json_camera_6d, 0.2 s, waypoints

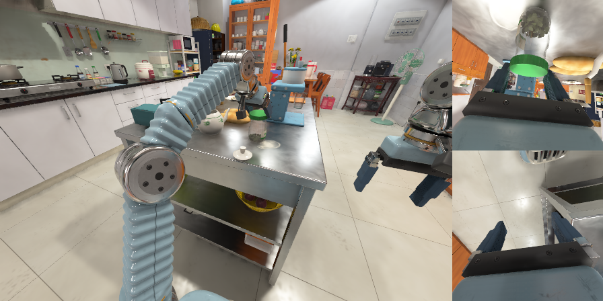R 366 92 342, 0 85 52, -92 -21 34, 94. L 126 -149 573, 45 29 85, -79 -32 53, 70. Camera 297, 0 -85 -52
{"right": {"position": [0.366, 0.092, 0.342], "rotation": [-0.399, 0.479, -0.782, -0.917, -0.209, 0.340], "gripper": 0.094}, "left": {"position": [0.126, -0.149, 0.573], "rotation": [-0.422, 0.902, -0.091, -0.790, -0.317, 0.525], "gripper": 0.070}}

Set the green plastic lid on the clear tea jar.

{"right": {"position": [0.367, 0.092, 0.342], "rotation": [-0.399, 0.480, -0.781, -0.917, -0.209, 0.341], "gripper": 0.094}, "left": {"position": [0.125, -0.150, 0.575], "rotation": [-0.426, 0.900, -0.090, -0.788, -0.320, 0.526], "gripper": 0.063}}
